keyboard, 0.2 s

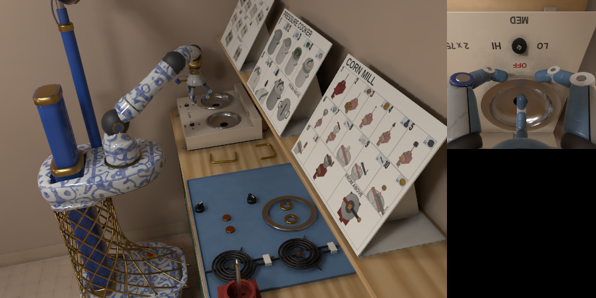R -204 942 2051, -4 100 -1, 33 2 94, 49, tips 0 -33 133, 28 16 133, -28 16 133. Base. Camera 1034, -4 52 86, 100 8 0

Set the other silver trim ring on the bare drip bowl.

> r9 l2
